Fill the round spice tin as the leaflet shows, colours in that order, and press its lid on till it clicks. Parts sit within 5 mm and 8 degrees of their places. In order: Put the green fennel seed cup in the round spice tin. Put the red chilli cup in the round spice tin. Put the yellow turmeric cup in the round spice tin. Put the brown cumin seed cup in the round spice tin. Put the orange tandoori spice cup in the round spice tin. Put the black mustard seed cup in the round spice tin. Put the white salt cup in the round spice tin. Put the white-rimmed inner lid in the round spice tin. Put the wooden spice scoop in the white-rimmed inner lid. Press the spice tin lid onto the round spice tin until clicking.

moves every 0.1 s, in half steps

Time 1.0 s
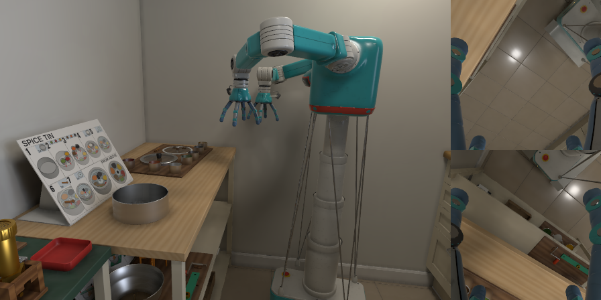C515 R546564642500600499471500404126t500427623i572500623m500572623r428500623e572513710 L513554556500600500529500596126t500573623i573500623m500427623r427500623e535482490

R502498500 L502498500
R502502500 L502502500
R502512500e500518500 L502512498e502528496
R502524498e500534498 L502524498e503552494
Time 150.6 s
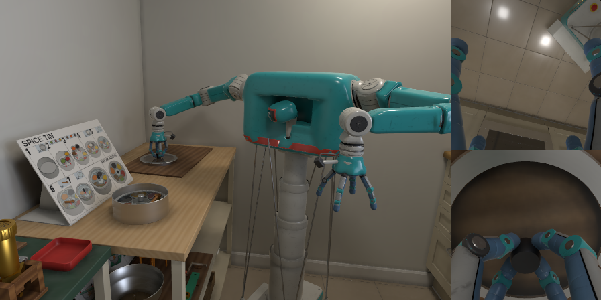C515 R414616645500600500408500461019t500484623i516500624m500517623r483500623e476541678 L584589452501600500419501558126t500573623i573500623m500427623r427500623e655529452

Rt500523486i468500477m500469478r531500478
Ri469500478
Rm500470479r530500479
hold
hold
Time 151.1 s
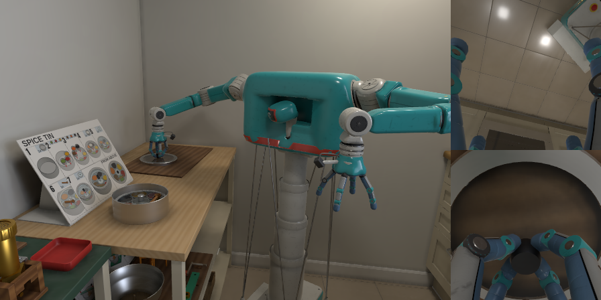C515 R414616645500600500408500461018t500484623i516500623m500516623r484500623e476541678 L584589452501600500419501558126t500573623i573500623m500427623r427500623e655529452

R501476496
R504458489
R513456466
R521466437
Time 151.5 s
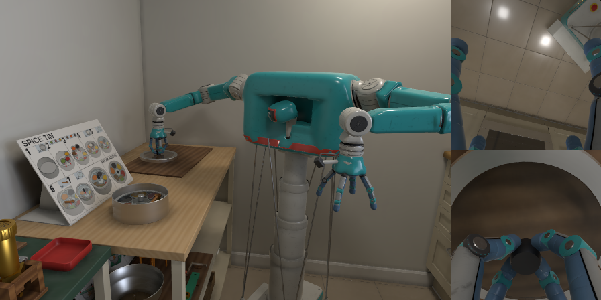C515 R415610642500600500408500461018t500484623i516500623m500516623r484500623e475539678 L584589452501600500419501558126t500573623i573500623m500427623r427500623e655529452

R527480416
R529490404t500522486i470501479r530501480
R531496402500496500500
R531496402500494500500i470501479r529501480
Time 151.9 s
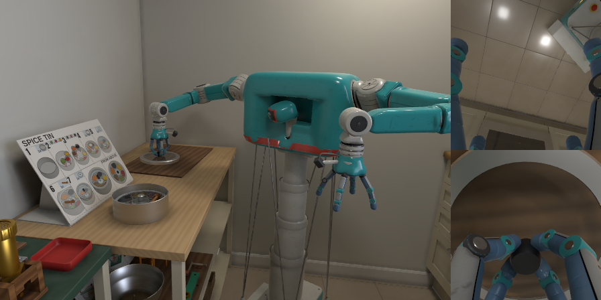C515 R421608622500600500409500460018t500484623i516500623m500516623r484500623e469539674 L584589452501600500419501558126t500573623i573500623m500427623r427500623e655529452

R531496402498494500500i470501479r529501480e455500461
R529496402498494500500i470501480r529501480
R529496402500492500500i470501480r529501480
R529492402500492500500i470502480r529502480
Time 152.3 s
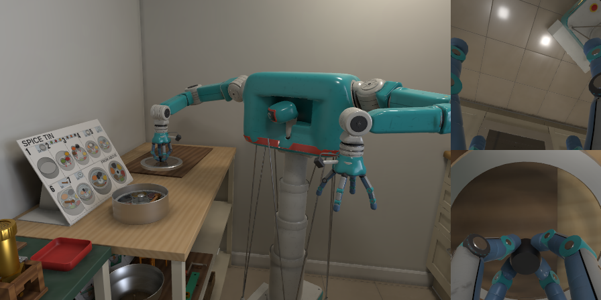C515 R427608600500600500411500455018t500484623i516500623m500516623r484500623e459540664 L584589452501600500419501558126t500573623i573500623m500427623r427500623e655529452

R527486401498492500500i470502480r529502480
R524480401498490500500i470502480r529502480
R517474401498490500500i470502480r529502480
R513466403500492500500i470502480r529502480
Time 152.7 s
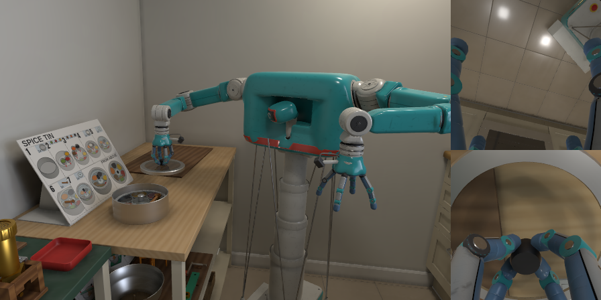C515 R432605578500600500414500449018t500484623i516500623m500516623r484500623e450547649 L584589452501600500419501558126t500573623i573500623m500427623r427500623e655529452

R509458404500492500500t500523485i470502479r529502480
R504454405498490500500i470502480r529502480
R500456404498490500500i470502480r529502480
R501462402498490500500i470502480r529502480e474498401
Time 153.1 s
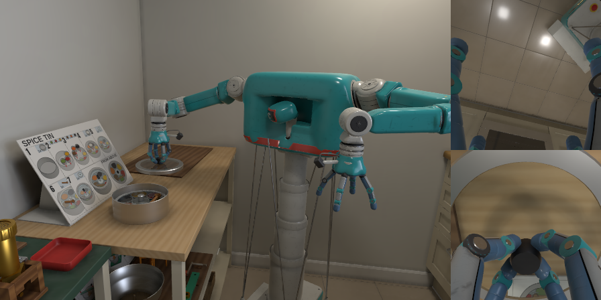C515 R433596557501600500418500443018t500484623i516500623m500516623r484500623e443552629 L584589452501600500419501558126t500573623i573500623m500427623r427500623e655529452

R499470400498492502500i470502480r529502480e479494398
R498478398500492502500i470503480r529503480e483486397
R496486397500492500500i470503480r529503480e489484398
R492490396498492500500i470503480m500471480r529503480
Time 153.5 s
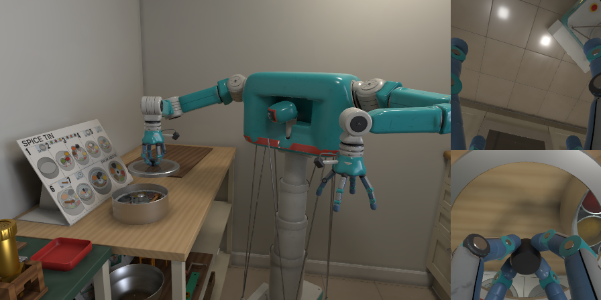C515 R433592535500600500422500438018t500484623i516500623m500516623r484500623e439549606 L583589451501600500419501558126t500573623i573500623m500427623r427500623e655529452

R492494396498492500500i470503480r529503480
R494494397498492502500i470503480r529503480
R493498399498492502500i470503480r529503480
R493504403498492502500i470503480r529503481
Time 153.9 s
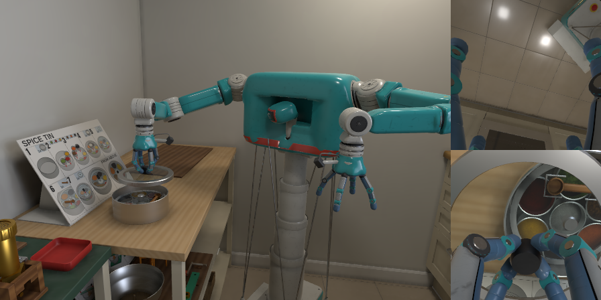C515 R431592515500600500425500434018t500484623i516500623m500516623r484500623e442548584 L583589451501600500419501558126t500573623i573500623m500427623r427500623e655529452

R493512419i471503480r529503481
R495514440i471503480r529503481
R498508471i471504480r529504481
Ri471504480r529504480
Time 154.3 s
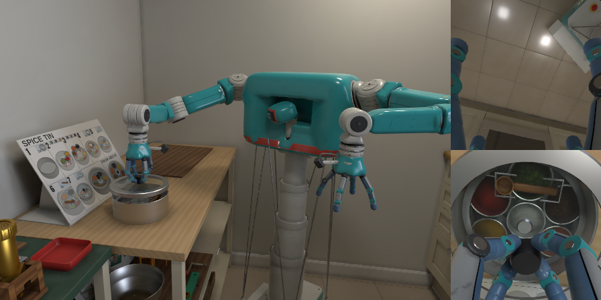C515 R429595499500600499427500432018t500484623i516500623m500516623r484500623e448546569 L583589451501600500419501558126t500573623i573500623m500427623r427500623e655529452

R502496502500500500500i471504480r529504480
Ri471504480r529504480
Ri471504480r529504480
R502500502t500523484i471504480m500470479r529504480
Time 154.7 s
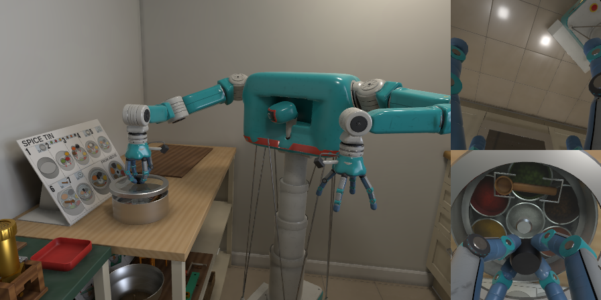C515 R429595498500600500427500432018t500484623i516500623m500516623r484500623e448546569 L583589451501600500419501558126t500573623i573500623m500427623r427500623e655529452

R501512504500500498500i471504480r529504480
R503522505i471504480r529504480
R503524505502500498500i471504480r529504480
R500520502t500523485i471504480r529504481
